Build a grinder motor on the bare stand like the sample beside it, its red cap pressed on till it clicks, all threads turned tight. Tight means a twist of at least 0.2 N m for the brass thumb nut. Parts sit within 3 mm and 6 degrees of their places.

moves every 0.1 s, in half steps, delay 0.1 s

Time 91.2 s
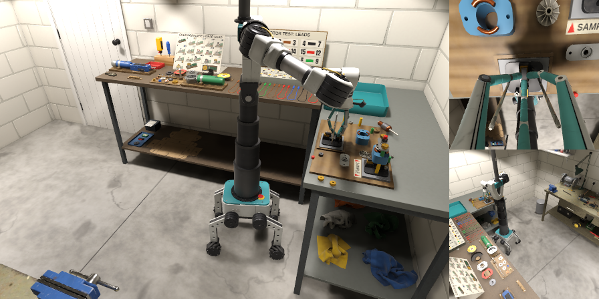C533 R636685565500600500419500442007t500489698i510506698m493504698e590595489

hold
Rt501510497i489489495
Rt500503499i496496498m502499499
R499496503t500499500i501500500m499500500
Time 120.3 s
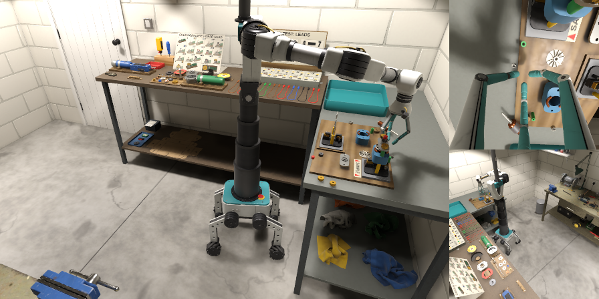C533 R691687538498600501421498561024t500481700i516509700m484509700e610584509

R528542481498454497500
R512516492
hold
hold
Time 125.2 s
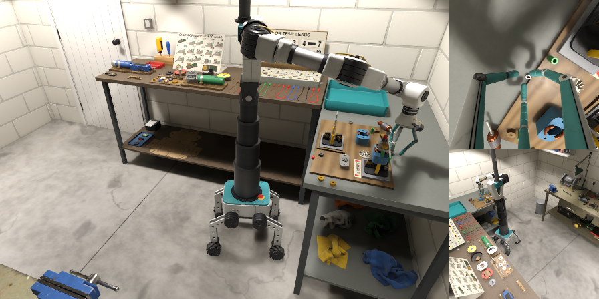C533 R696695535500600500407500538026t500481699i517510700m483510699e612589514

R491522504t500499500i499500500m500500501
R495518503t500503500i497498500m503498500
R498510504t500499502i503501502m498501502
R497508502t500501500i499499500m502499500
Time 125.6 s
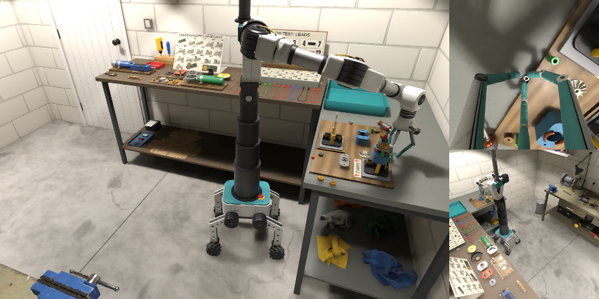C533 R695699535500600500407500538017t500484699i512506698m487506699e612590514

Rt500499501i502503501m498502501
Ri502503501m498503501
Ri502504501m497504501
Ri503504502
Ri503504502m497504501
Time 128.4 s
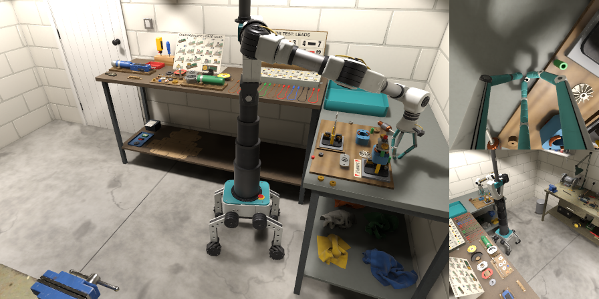C533 R698700534500600500407500538011t500489700i511506700m489506700e614592519

Ri491498497
hold
Ri491497497m510498497
Ri490498497
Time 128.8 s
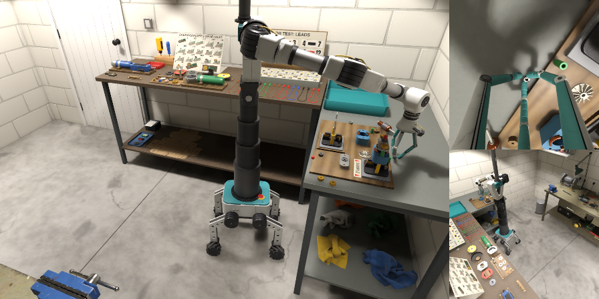C533 R699700534500600500407500538011t500489700i511506700m489506700e614592519

Ri490498497
hold
Rm511497497
Ri489498497m511497496
Rt500495500i493501498m507500497
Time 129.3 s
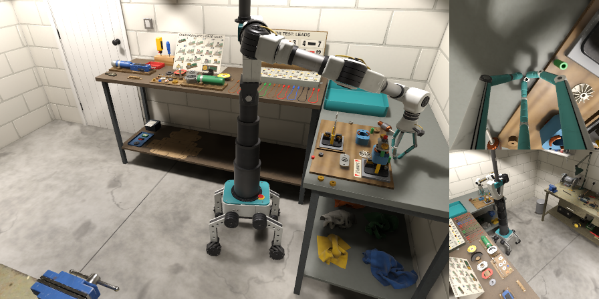C533 R699700534500600500407500538010t500489700i511505700m489506700e614592519

Rt500490500i499504498m501504497
R497494502i500505497m499505497
R497492502i501504498m498504498
R495488503i502503499m498503499
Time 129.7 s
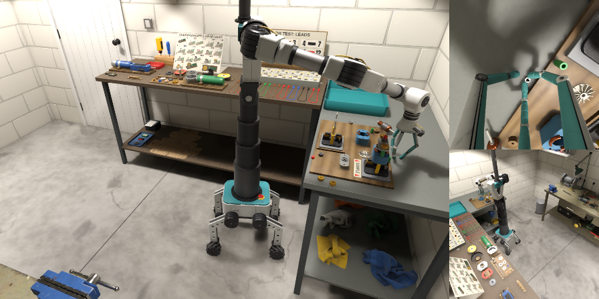C533 R698700534500600500407500538021t500480700i512510698m488510697e614591518

R490486507i503501500m497502500
R487486509i504500502m496500502
Ri504499502m496499502
Rm497499502
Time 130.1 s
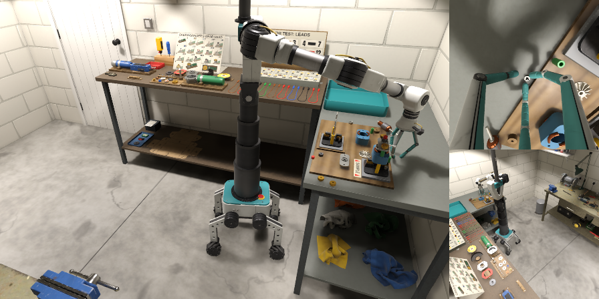C533 R697698535500600500407500538027t500479700i516511699m484511698e613590516

hold
hold
R493498504
R490498507
R491504504
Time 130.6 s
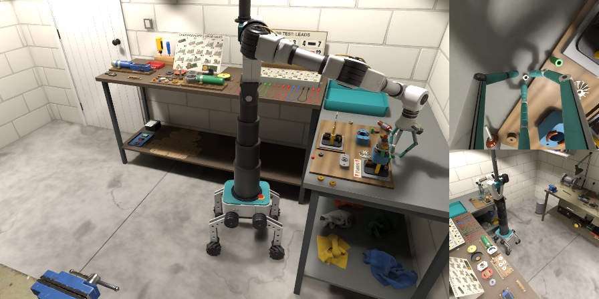C533 R697698535500600500407500538029t500479700i518511699m482511699e613590515

R493508504
R497510502
hold
hold
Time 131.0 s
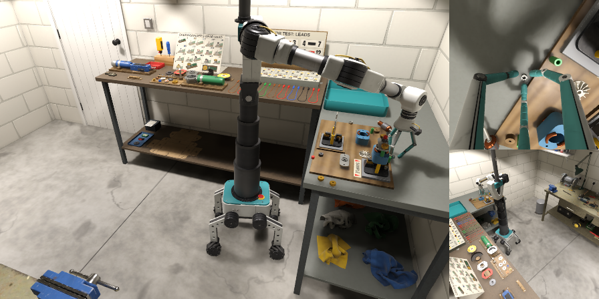C533 R696699535500600500407500538029t500479700i518510699m482510699e613591516

hold
Rt500503500i498499500m502499500
Rt500509500i493496500m507496500
Rt500511500i490494500m510494500
R497496502t500504498i495497498m506497498
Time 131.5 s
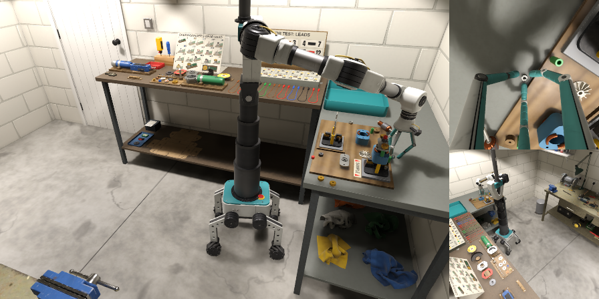C533 R696700535500600500407500538018t500485700i514508699m486508699e613591516

Rt500502500i499500500m501500500
Rt500504499i496498499m504498499
Rt500509498i491495497m509495497
Rt500512496i485491494m515491494
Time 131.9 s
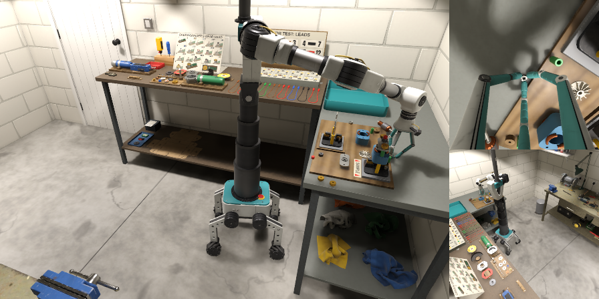C533 R696700535500600500407500538011t500489699i511506699m489506699e613591516

R497492502
R492474505500498500500i487492495m513492495
R479450511500494500500e490466471
R446420523500482500500e472442435
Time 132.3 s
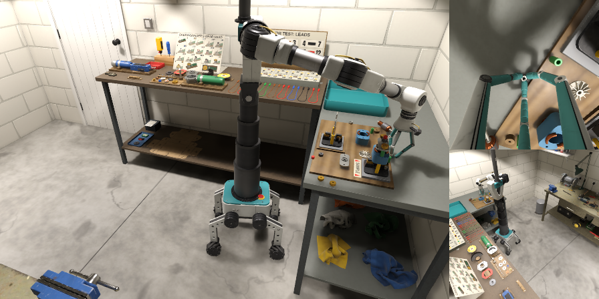C533 R696698536500600500407500537009t500490699i509506699m491506699e612589513

R410400537500470500500e454428411
R378404551500460500500e439430403
R359424558501454502500e436448413
R349454565501450502500e442466430
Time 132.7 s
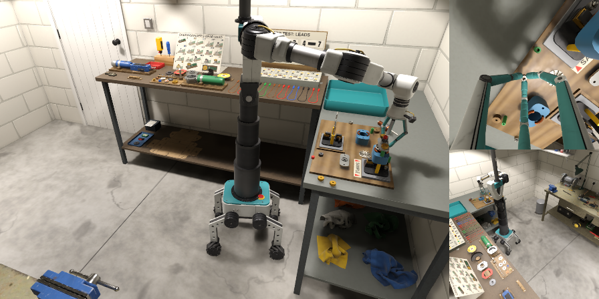C533 R681683541501600500402501521009t500490699i509506699m491506699e603577498

R347478566501448502500e448480443
R347494566501448502500
R350504567501448502500
R366512559501454502500
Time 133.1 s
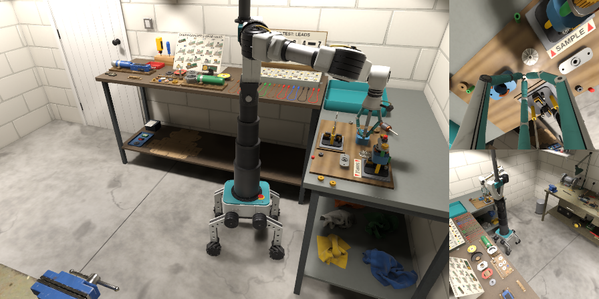C533 R655679552501600500400501491009t500490699i509506699m491506699e595574489

R393520548501462502500i488491495m512491495
R431520530499476503500
R466512517
R488502508
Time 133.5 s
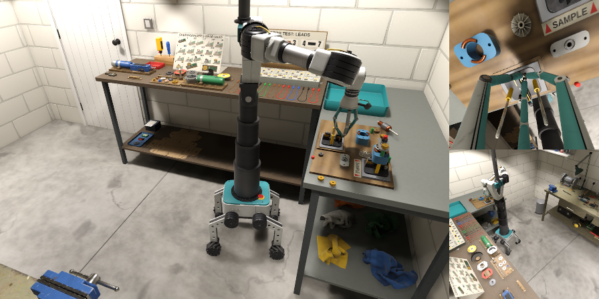C533 R638682559501600500405501470009t500490699i509506699m491506699e592577487

R496498505501500502500
hold
R498498501
R500500500
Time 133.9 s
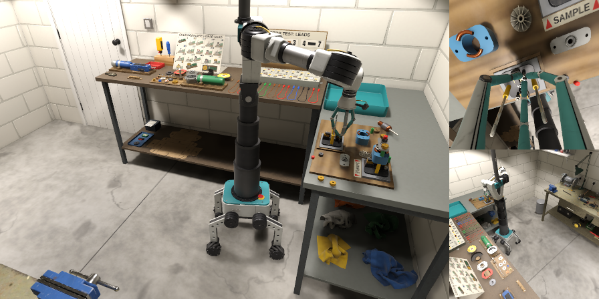C533 R637682559500600500405500470009t500490699i509506699m491506699e592577487

R503502501
R503506501
R501512502
R499514503
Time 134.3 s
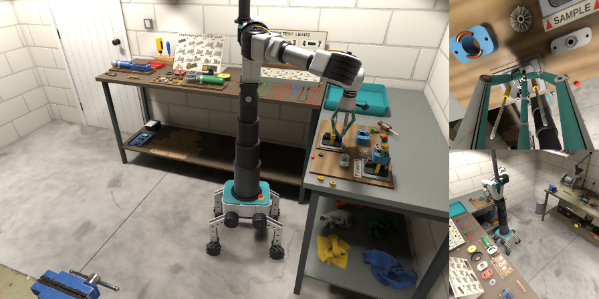C533 R638683559500600500405500470009t500490699i509506699m491506699e592577487

R498510504
hold
hold
R498498501
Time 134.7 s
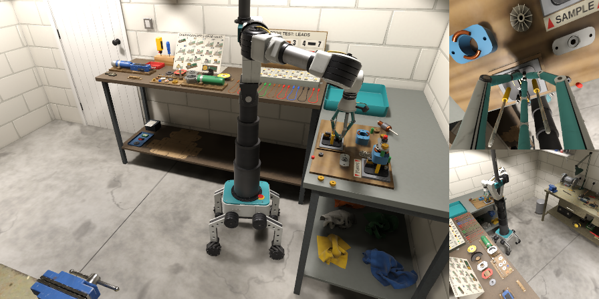C533 R638685559500600500405500470009t500490699i509506699m491506699e593578487

hold
hold
Ri489490495m511490495
R499500503
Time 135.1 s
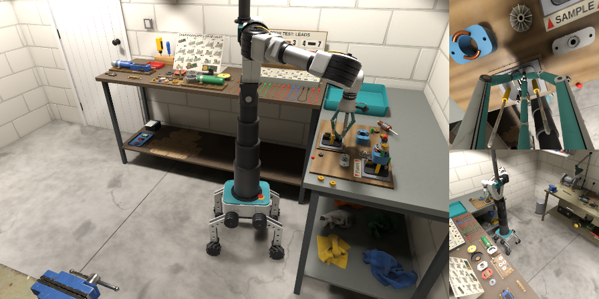C533 R638685559500600500405500470009t500490699i509506699m490506699e593578487

R499508503
R499512503
Ri488491495m512492495
hold
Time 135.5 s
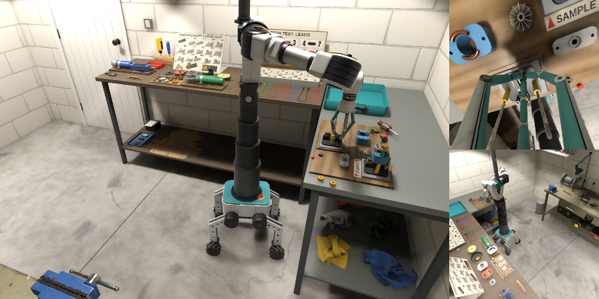C533 R638687559500600500405500470008t500491699i510505699m490503699e593579487

Rm513496495
hold
hold
Rt500506498i492494497m508497497
